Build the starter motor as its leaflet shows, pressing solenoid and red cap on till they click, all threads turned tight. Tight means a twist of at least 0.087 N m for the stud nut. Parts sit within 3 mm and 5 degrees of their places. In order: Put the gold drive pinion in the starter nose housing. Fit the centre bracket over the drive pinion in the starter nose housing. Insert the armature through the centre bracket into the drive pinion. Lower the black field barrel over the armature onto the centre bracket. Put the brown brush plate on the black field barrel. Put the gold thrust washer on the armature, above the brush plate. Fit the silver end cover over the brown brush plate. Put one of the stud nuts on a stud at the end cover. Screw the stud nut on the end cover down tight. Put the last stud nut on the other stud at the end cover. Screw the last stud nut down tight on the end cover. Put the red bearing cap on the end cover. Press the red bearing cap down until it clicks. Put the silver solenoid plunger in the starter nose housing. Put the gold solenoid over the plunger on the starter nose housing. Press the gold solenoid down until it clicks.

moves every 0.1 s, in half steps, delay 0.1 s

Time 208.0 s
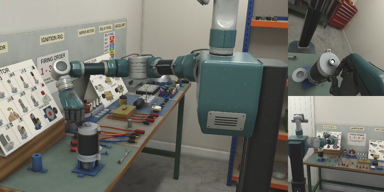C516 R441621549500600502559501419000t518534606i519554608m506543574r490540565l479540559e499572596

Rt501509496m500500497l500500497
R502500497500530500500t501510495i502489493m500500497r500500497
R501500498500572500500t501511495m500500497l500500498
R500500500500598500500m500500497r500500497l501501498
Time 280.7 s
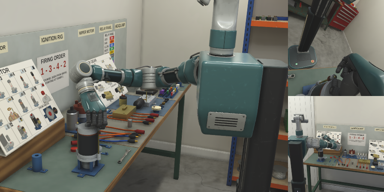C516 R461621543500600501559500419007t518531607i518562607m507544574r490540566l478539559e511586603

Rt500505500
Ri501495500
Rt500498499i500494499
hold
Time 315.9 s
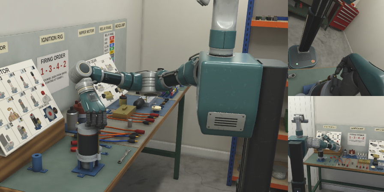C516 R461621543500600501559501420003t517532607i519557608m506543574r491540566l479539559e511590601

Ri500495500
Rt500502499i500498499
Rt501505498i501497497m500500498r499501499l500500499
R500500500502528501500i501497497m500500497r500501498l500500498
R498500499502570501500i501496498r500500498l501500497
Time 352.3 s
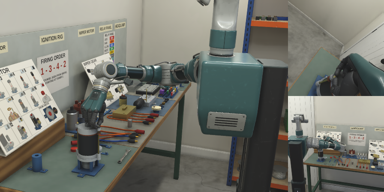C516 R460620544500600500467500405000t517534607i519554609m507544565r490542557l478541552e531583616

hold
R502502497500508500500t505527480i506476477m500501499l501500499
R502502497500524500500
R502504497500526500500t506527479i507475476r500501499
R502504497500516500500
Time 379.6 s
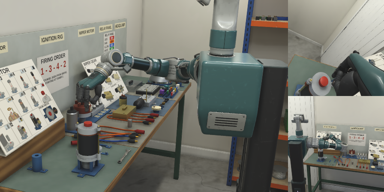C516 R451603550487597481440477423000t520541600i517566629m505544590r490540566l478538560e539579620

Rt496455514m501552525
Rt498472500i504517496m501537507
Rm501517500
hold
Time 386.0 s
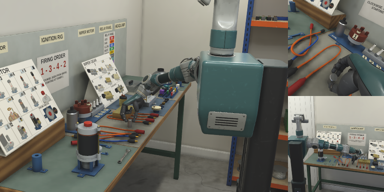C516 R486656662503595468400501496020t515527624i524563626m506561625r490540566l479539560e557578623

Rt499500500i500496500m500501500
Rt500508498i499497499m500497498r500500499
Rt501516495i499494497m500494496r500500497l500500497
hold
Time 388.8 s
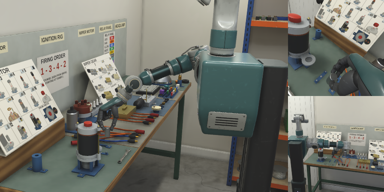C516 R463638586499596471400497495015t515529624i524561625m506559626r490543556l478542551e563568625

R471484400e452546492
R475488410
R483504437502500501500
R492516465
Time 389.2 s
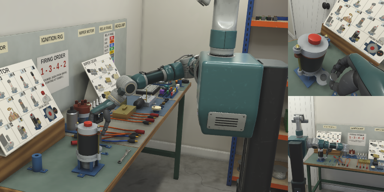C516 R457635567498596471400497495015t515530624i524561625m506559626r490543556l478542551e553578623

R500514486
hold
R502500497
hold
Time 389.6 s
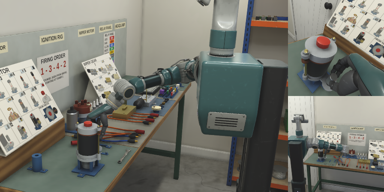C516 R456638564498596472400496495015t515530624i524561625m506559626r490543556l478542551e552579622

hold
hold
hold
R503500499
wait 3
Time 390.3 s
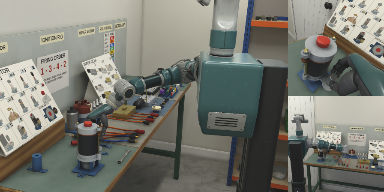C516 R456638564498596472400496495015t515530624i524561625m506559626r490543556l478542551e553579622

hold
R501500498503500499500
R499504497504500501500
R499506497506500502500t503520494m499490495
R502506497
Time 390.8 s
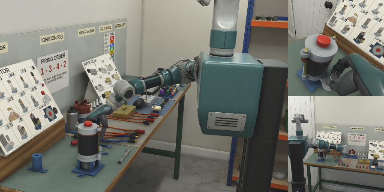C516 R456639564498597474400496495015t516530624i524561625m506559626r490543556l478542551e552580622

R502508497
R502510497
R502508497
hold
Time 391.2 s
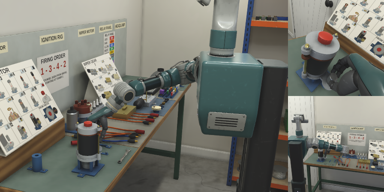C516 R456641564497597475400496495015t516530624i524561626m505558625r490543556l478542551e552581622

hold
R501500498t501516495i498490497m500493497
Rt500506499i499496499m500497499
Rt500499500i500501500m500501500
Rt500499500i500501500
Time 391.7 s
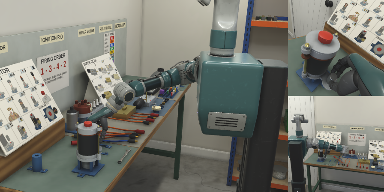C516 R456641564497597475400496495017t516528625i524562626m505558625r490543556l478542551e552581622

Rt500498500i500502500m500502500
R502500497t500498500i500502500m500503500
Rt500495500i500505500m500507500r500500501l500500501
Rt500491500i500510500m500513500r500500503l500498504
Rt499491499i500511499m501514500r500499503l500499503
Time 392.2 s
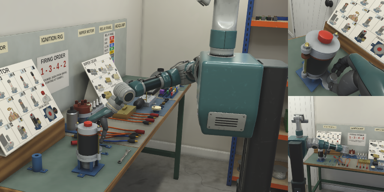C516 R456642564497597475400496495030t516523625i524569626m505566625r490543557l478541552e552581622

Rt499495499r500498506l501498505
Rt499498500r500499504l500500503
Rr499500504l500500503
Rr500500502l500500502
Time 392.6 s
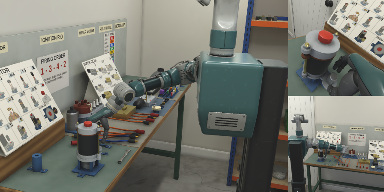C516 R456642564497597475400496495044t515517624i524576625m506576625r490541563l478540557e552581622

R502488497r500500502
R502478497r500500502
R501474498r500500502l501500501
R501478498r500499501
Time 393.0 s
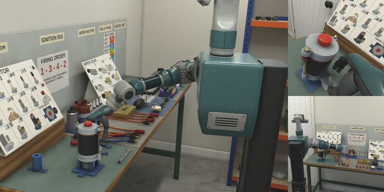C516 R456638564497597475400496495044t515517624i524576625m506576625r490541565l478540558e552580622

R502486497r500499501
Rl500499501
R501498498
R501498498
hold
B500498500
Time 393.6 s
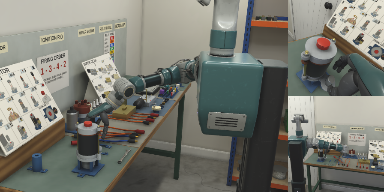C516 R456637564497597475400496495044t515517624i524576625m506576625r490540566l479539560e552579622

B500494500
B500489500
B500484500
B500479500
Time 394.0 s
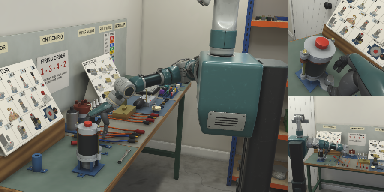C516 R456636567497597475400496495044t515517624i524576625m506576625r490540566l479539560e553579626

B499475500
B499471501
B499467501
B500464501
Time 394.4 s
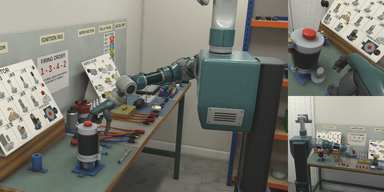C516 R458637578497597475400496495044t515517624i524576625m506576625r490540566l479539560e554579638

B500461500
B499457500
B499454500
B499452500
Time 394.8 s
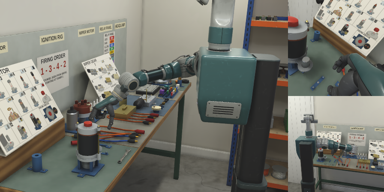C516 R460637595498597475400496495044t515517624i524576625m506576625r490540566l478539560e557579655

B499451500
B499449501
B499448501
B499447501
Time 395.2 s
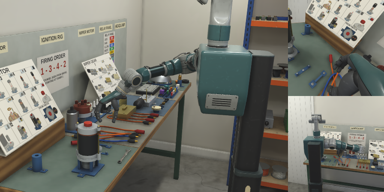C516 R463637615498597475400496494044t515517624i524576625m506576625r490540566l479539560e559579676

B499446500
B500446500
B500448500
B499449501
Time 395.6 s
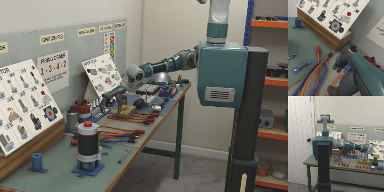C516 R466636638498597475400496494044t515517624i524576625m506576625r490540566l479539560e562579699

B499450501
B499452501
B499454500
B499457500
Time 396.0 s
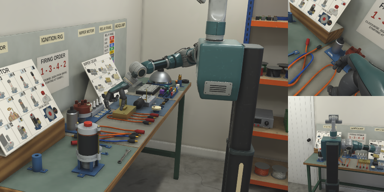C516 R469636658498597475400496494044t515517624i524576625m506576625r490540566l479539560e564579719

B499460500
B500463501
B500467501
B500471501
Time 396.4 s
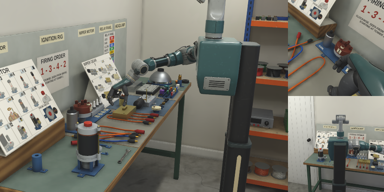C516 R471636675498597475400496494044t515517624i524576625m506576625r490540566l479539560e566580735

B499475500
B499479500
B500484500
B500489500
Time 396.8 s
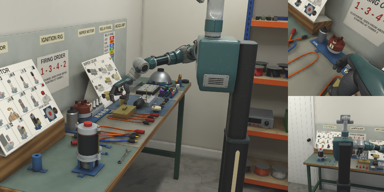C516 R472636685498597475400496494044t515517624i524576625m506576625r490540566l479539560e568580744

B500493500
hold
hold
hold
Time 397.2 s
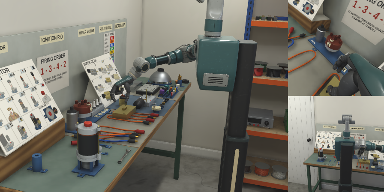C516 R472636687498597475400496494044t515517624i524576625m506576625r490540566l479539560e568580746

R504500519500494500500t500496500i499504500m500504500
R505500545500488500500t500490500i499510500m500510500
R506496572498482499500t500487500i500513500m500513500
R508496588499476497500
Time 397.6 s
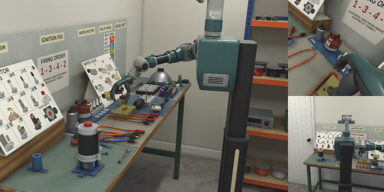C516 R473637693500597475401496488057t515511625i523583625m506583625r490540566l479539560e571575747

R508496598499474497500
R510496599498472499500
R510496599498470499500
R510496599498470499500
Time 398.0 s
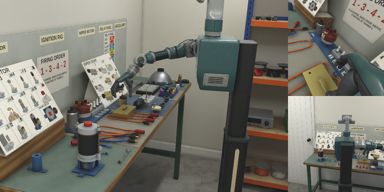C516 R474637715506597475405498470071t515504624i524590625m506590625r490540566l479539560e573572748

R508496598498470499500
R508496598499472497500
R509496593499474497500
R509498586501476498500
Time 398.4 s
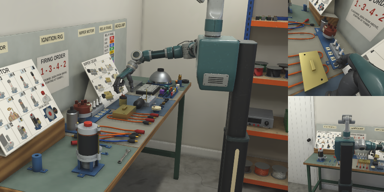C516 R476637736513596476413500451071t515504624i524590625m506590625r490540566l479539560e568577746

R508498566501480498500
R507498546501486498500
R504498522
hold
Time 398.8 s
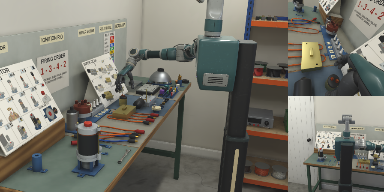C516 R477637750517596477420500441071t515504624i524590625m506590625r490540566l479539560e560580744

hold
hold
R490514493
R480530491
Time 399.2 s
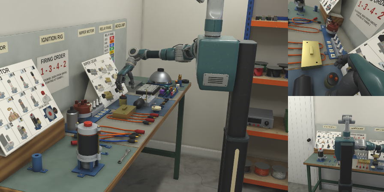C516 R477637750517596478420501441071t515504624i524590625m506590625r490540566l479539560e559580744

R476544489
R481548492e465520483
R490546493
R497538498
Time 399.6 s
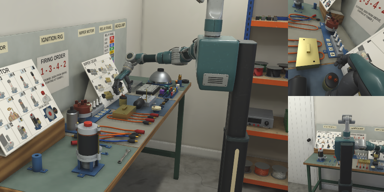C516 R472646748518596478420501440071t515504624i524590625m506590625r490540566l479539560e553585741

R502534497
R502528497
R502516497
R502504497
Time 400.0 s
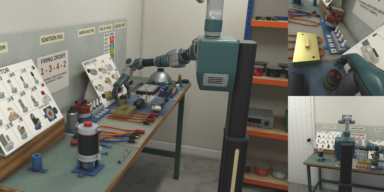C516 R471653748518596478420501440071t515504624i524590625m506590625r490540566l479539560e551588739

hold
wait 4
R502496497
hold
hold
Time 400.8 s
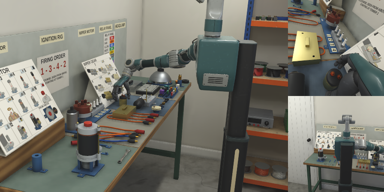C516 R472654748517596478420501440071t515504624i524590625m506590625r490540566l479539560e551587739

hold
Rt500505500i500493500m500495500
hold
Rt500505500i500493500m500495500
Rt500504500i500494500m500495500
Rt500504500i500494500m500495500
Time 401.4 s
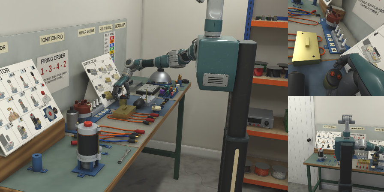C516 R471654748517596478420501440060t515509624i524582625m506584625r490540566l479539560e551587739

Rt500504500i500495500m500495500
Rt500504500i500495500m500495500
Rt500504500i500496500m500495500
Rt500504500i500496500m500495500
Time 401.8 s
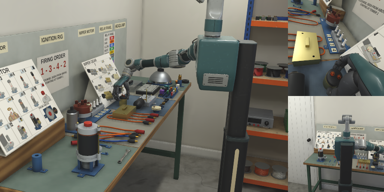C516 R471654748517596478420501440048t515513624i524576625m506578625r490540566l479539560e551587739

Rt500504500i500496500m500495500
Rt500499500i500501500m500495500
Rt500501500i499500500m500499500
Rt501513498i499495499m500495498r500500499l500500499
R504498498t502526495i499488498m500490497r500500497l501500497
Rt503533491i499485497m499486495
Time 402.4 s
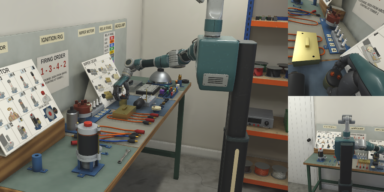C516 R471654748517596478420501440043t515516624i524574625m506573625r490540566l478539559e551587739

Rr500500497l501501497
Rt503532491i498483496m500484495r500500497l501501497
Rm500484495r500500497
Rt502524495i498486498m500488497r500500497l500500498
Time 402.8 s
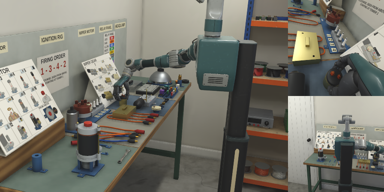C516 R472654748517596478420501440040t515518624i524573625m506573625r490540562l479540555e551587739

Rt502522495i498488498m500489497r500500497l500500498
Rl500500498
R502486497t502523495r500501498l500501498
R502464497
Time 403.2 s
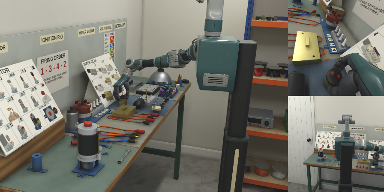C516 R472653748517596478420501440041t515517624i524573626m506573625r490540558l479540553e552587739

R500436493t502525495i499487497m500488496r499501499
R501412484500502500500t503528493i498485496m500487495r499501499l500501499
R501418460500506500500t504531492i498484496m499485495
R496444424500512500500t504532491i498483496r500501499
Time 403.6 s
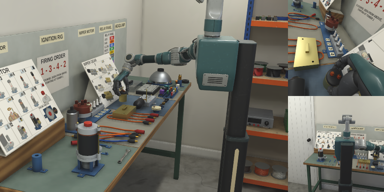C516 R471640747517596478419501441041t514517624i524573625m506572625r490541557l478541551e557581743

R494470396500514500500r500501499e539478514
R492482385499516502500r500502499
R492488385499518502500
R493490386498518499500
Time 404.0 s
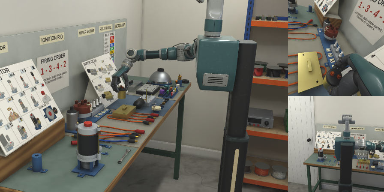C516 R470635726514596476413500450040t515517624i524573626m505572625r490543556l478542551e565578746

R493490386498516499500
R492488385499516502500
R492488385499516502500
R492488385500518500500
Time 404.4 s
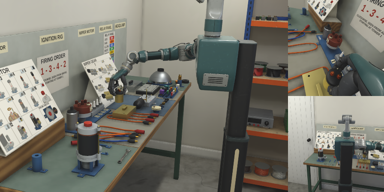C516 R468633702511596474408500461040t515517624i524573626m505572625r490543556l478542551e564579745

R492488385500518500500
R492488385499516502500e460520484
R493488386499516502500
R493488386498518499500
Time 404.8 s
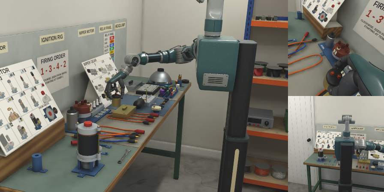C516 R466631678507596473404499472040t515517624i524573626m505572625r490543556l478542551e555583742

R493488386498518499500
R492488385500518500500
R492488385500516500500
R492488385500516500500
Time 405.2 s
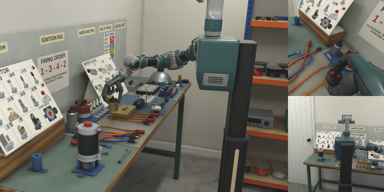C516 R464629654504596471401499484040t515517624i524573626m505572625r490543556l478542551e541593732

R493490386500516500500
R493490386500518500500
R493490386500518500500e425530412
R493488386502516501500e428522407
